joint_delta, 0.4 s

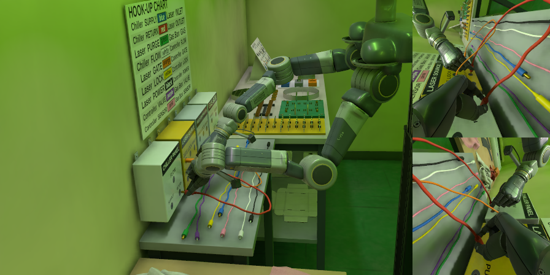R joints 5 78 -105 57 87 -21 -48, 632 106 85, 58 1 -81, -2 100 0, 4, tips 14 33 124, 16 59 125, 6 45 62, -10 43 56, -22 42 51. L joints 33 44 -20 59 62 -81 -122, 635 272 88, 63 -5 -78, 7 100 0, 2, tips 14 -35 125, 15 -60 126, 7 -45 63, -10 -43 56, -22 -42 51. Torso joints 647. Base. Camera 266 1499 730, 23 -91 -34, -97 -21 -8

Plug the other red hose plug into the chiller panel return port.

R500498505494507497487496t502511497i501490497m500500501r500500500l500500500 L498502500496500502500498t501485495i502513496m500500500r500500499l500500500 B500500500
